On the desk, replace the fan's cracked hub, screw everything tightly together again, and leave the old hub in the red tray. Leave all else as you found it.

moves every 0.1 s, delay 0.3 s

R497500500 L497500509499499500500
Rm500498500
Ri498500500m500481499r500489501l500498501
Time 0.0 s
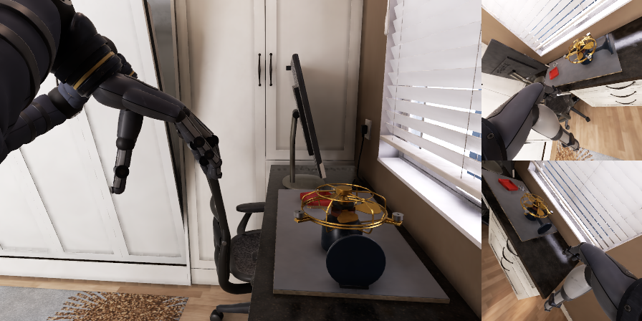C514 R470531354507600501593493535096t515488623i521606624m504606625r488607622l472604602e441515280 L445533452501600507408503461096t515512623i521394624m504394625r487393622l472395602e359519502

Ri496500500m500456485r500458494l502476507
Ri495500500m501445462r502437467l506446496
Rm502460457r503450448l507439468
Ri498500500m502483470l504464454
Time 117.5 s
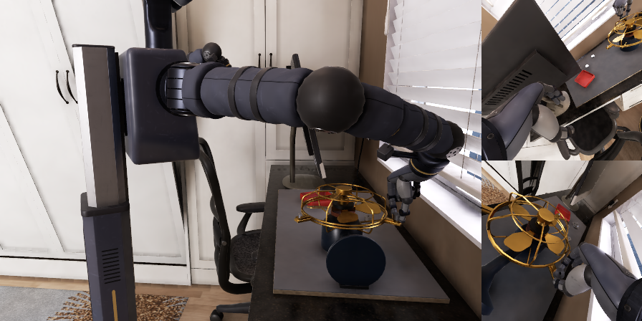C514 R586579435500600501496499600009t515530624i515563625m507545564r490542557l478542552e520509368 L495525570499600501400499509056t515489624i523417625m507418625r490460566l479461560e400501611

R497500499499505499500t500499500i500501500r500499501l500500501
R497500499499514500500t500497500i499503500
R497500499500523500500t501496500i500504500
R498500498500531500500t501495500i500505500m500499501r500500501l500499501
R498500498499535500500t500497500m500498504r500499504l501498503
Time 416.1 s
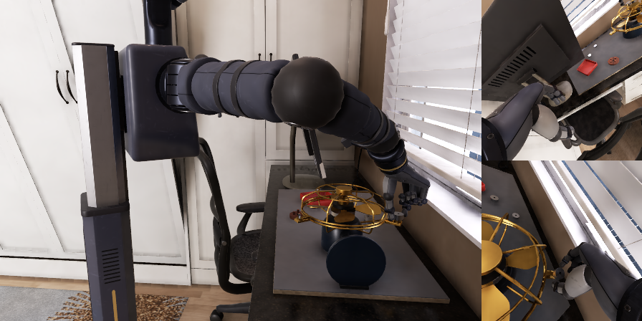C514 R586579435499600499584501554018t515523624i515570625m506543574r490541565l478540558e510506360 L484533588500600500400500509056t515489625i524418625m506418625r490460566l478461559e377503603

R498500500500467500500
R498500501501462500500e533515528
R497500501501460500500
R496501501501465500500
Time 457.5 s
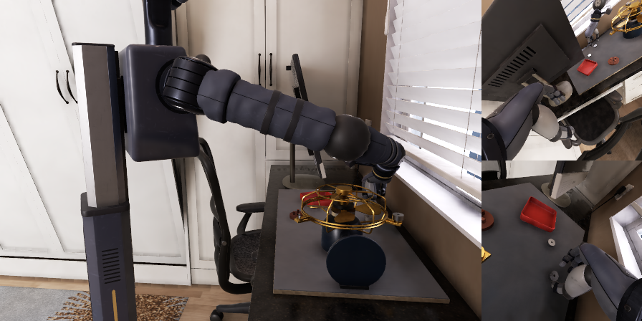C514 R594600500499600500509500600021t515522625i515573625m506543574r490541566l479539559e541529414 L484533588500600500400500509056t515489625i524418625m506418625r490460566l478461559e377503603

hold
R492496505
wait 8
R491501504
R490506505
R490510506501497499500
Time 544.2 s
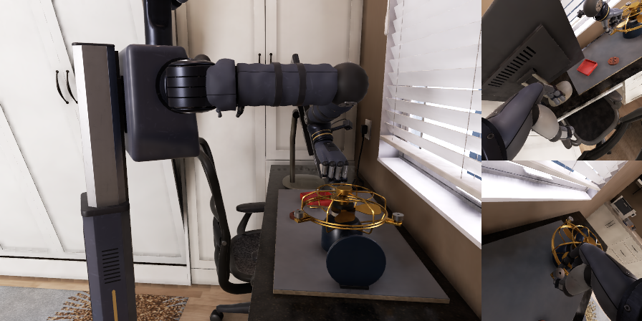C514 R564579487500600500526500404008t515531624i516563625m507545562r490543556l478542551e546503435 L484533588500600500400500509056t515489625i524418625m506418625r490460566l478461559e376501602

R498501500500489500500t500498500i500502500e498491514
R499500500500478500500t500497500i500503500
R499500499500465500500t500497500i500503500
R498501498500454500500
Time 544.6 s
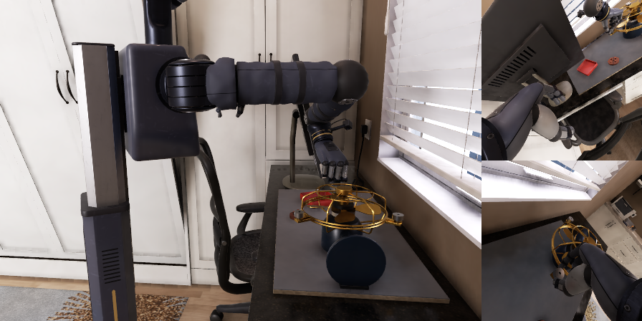C514 R564579487500600500527500404010t515529624i516564625m507545562r490543556l478542551e546501436 L484533588500600500400500509056t515489625i524418625m506418625r490460566l478461559e376501602

R498501499500449500500t500497500m500499503r500498502l500499502
R498500499500448500500i499502500m500499506r500499504l501498503
R497501499500447500500t500498500m500500507r501497505l501498506e497494470
R498501499500447500500m500500506r500499506l500500504
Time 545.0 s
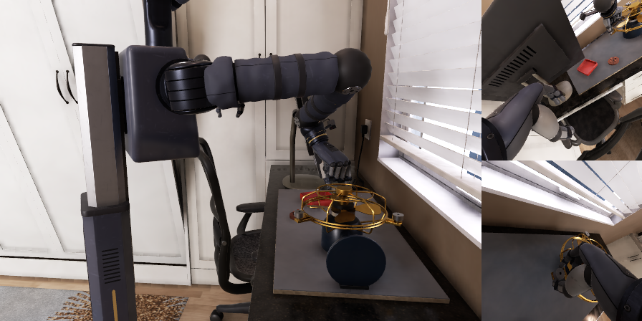C514 R564579487500600500570500429015t515526624i516568625m507545562r490543556l478542551e546496430 L484533588500600500400500509056t515489625i524418625m506418625r490460566l478461559e376502603

R498501499500447500500i500501500m499500506r500500504l500500503
R498501498500448500500m499499503r500501503l500500502e491515457
R498501498501449500500m500500502r500500502
R498502497501451501500m500500501r500500502e494496485
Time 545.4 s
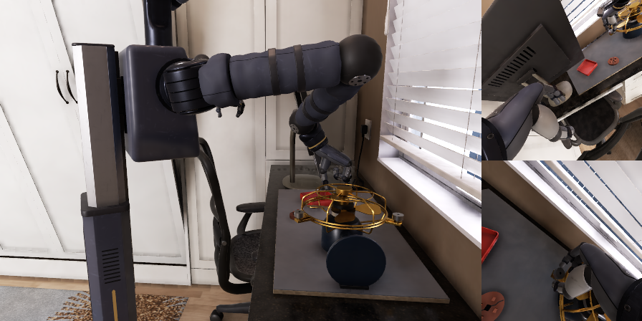C514 R564579488499600499599501511018t515524624i515570625m507544571r490540562l478540557e543492408 L484533588500600500400500509056t515489625i524418625m506418625r490460566l478461559e376502602

R497502498501461501500l501500501
R497501500501474500500r500500501
R496503500500481501500
R494503499500483501500l500499501
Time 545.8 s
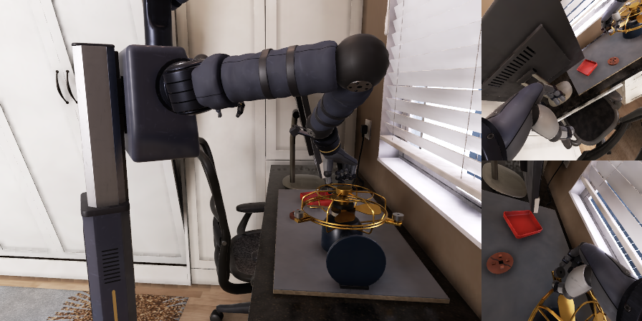C514 R564579487499600499570502571018t515524624i515570625m506543573r490541565l478540558e538493395 L484533588500600500400500509056t515489625i524418625m506418625r490460566l478461559e376501602

R495502498500483500500e508486528
R496501499500483500500e508496522
R497500501500482499500e509513515
R497501501499479498500
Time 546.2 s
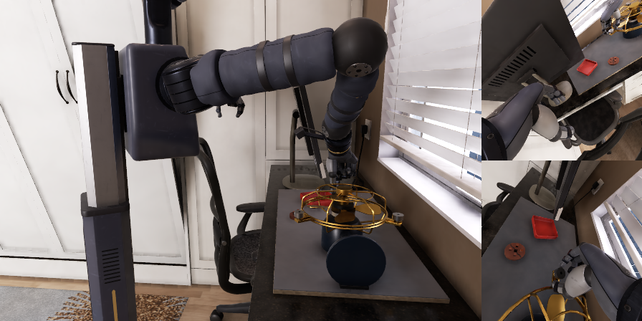C514 R564579487499600500539501592018t515524624i515570625m506543574r490541566l479539559e537486395 L484533588500600500400500509056t515489625i524418625m506418625r490460566l478461559e376501602

R496502499499478500500e508546499
R496501497500478500500
R497501497500476500500
R498500499500467500500
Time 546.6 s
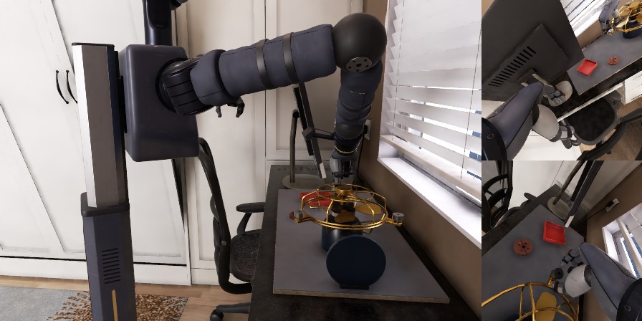C514 R565579488500600499515501599018t515524624i515570625m506543574r490541566l478539560e538488395 L484533588500600500400500509056t515489625i524418625m506418625r490460566l478461559e376501602

R497501500500458500500e516529537
R497501500500452500500
R498500500500449500500e520519562
R497500499500447500500
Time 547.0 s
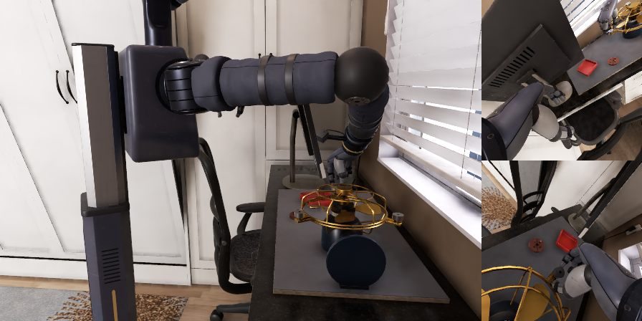C514 R565579487500600499476501597018t515524624i515570625m506543574r490541566l478539560e539501394 L484533588500600500400500509056t515489625i524418625m506418625r490460566l478461559e376502602

R495500500500445500500e514513574
R493500500499445500500e509507575
R491500500499445500500e504506571
R491500500499444500500e500506568
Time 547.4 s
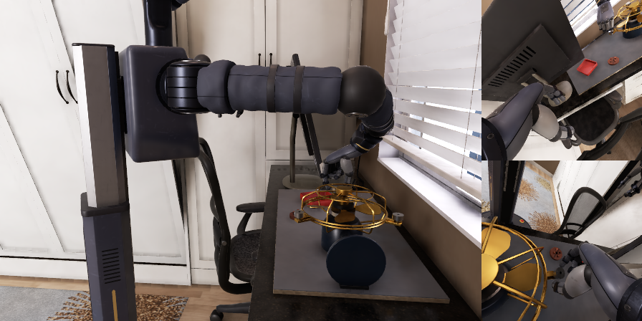C514 R564579487499600501411499545018t515524624i515570625m506543574r490541566l478539560e545508414 L484533588500600500400500509056t515489625i524418625m506418625r490460566l478461559e376502603

R492500499499445499500e498504561
R493500499499452499500e496502551
R493500499499463499500
R493500499499477500500
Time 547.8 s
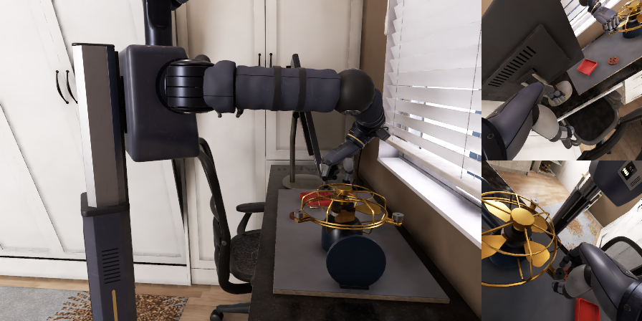C514 R564579487499600501403499478018t515524624i515570625m506543574r490541566l478539560e546507428 L484534588500600500400500509056t515489625i524418625m506418625r490460566l478461559e376501602

hold
hold
hold
Rt501501500
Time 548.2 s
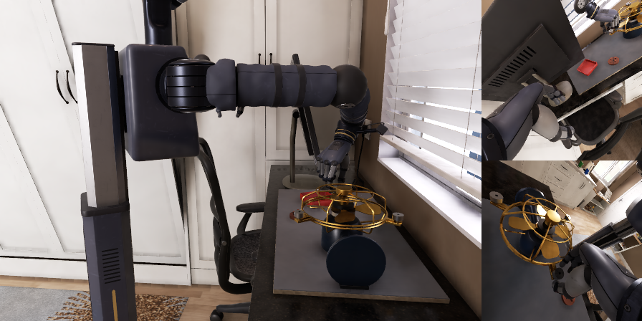C514 R564579487499600500427499431018t515524624i515570625m506543574r490541566l478539560e546504437 L484533588500600500400500509056t515489625i524418625m506418625r490460566l478461559e376501602

R494501500500499500500t501505500i500496500
Rt500505500
R493501499500499500500t500504500
Rt500504500i500496500
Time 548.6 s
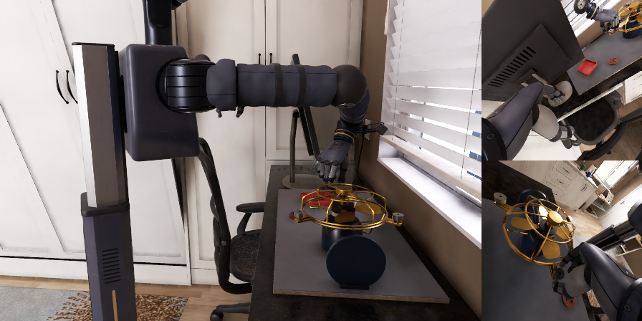C514 R564579487499600500428499431017t515524624i515570625m506543574r490541566l478539560e546504437 L484533588500600500400500509056t515489625i524418625m506418625r490460566l478461559e376501602

R493501499500501501500t500499500i500496500
R492501499500510501500i500496500
R492501499500521500500t500507498i500495498l500500499
R492501500500534500500t501516496i502488496m500500497r500500497l501500497e499515506
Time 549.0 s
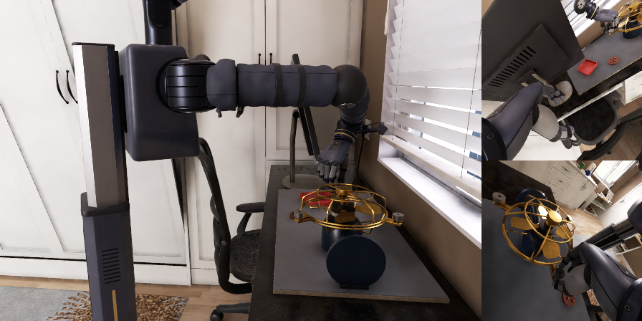C514 R564579487499600500426500433011t515528625i515566625m506543574r490541566l478539560e546505437 L484533588500600500400500509056t515489625i524418625m506418625r490460566l478461559e376501602

R492501500500545500500t501518495i502485495e500512498
R493500499500549500500t502517495m500500497r500500497l501501497e500512489
R494500499500550500500t503518494i502483494m500500497r500500497l501501497e499512483
R496500499500552500500t504517494m500500497e497510477
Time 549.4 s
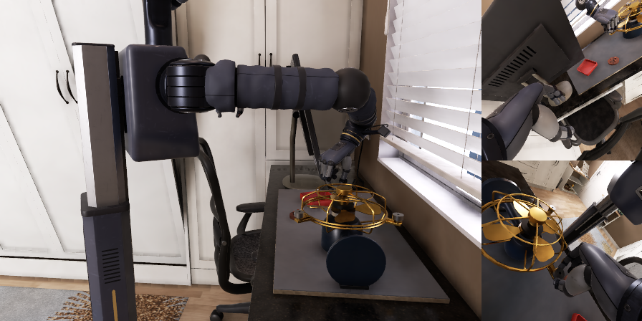C514 R564579487500600500402500479008t514530624i516564625m506543571r490540563l479539557e546506428 L484533588500600500400500509056t515489625i524418625m506418625r490460566l478461559e376501602

R498500499500553500500t504518494m500500497r500500497l500500498e496507475
R498500499500553500500m500500497r500500497l500500498
R499500499500552499500e493498476
R499500499500550499500t504519494m500500497r500501498l500501498
